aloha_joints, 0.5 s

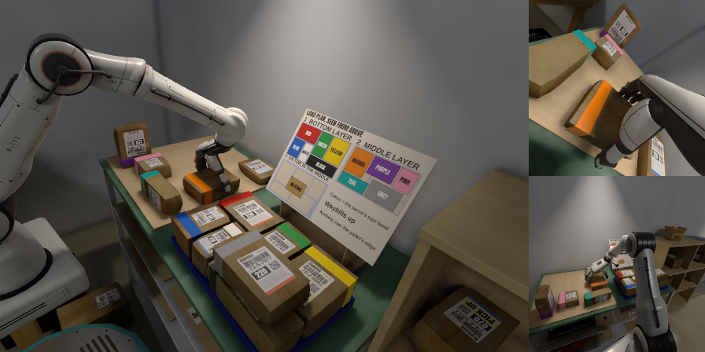R joints 17 30 90 22 76 -145, 661 -37 65, 16 -2 -99, 13 99 0, 136, tips 22 -21 173, 30 153 174, 6 154 176, -18 153 171, -40 151 144. Torso joints 476. Base. Camera 67 -735 625, 68 53 -51, 65 -76 8
[0.291, 0.530, 1.577, 0.383, 1.325, -2.525, 1.00, 0.022, -0.021, 0.173, 0.030, 0.153, 0.174, 0.006, 0.154, 0.176, -0.018, 0.153, 0.171, -0.040, 0.151, 0.144, 0.476, 0.000, 0.000, 0.000]

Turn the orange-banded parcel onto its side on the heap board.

[0.291, 0.529, 1.578, 0.383, 1.325, -2.526, 0.91, 0.022, -0.002, 0.179, 0.030, 0.148, 0.177, 0.006, 0.144, 0.179, -0.018, 0.143, 0.172, -0.040, 0.142, 0.149, 0.476, 0.000, 0.000, 0.000]
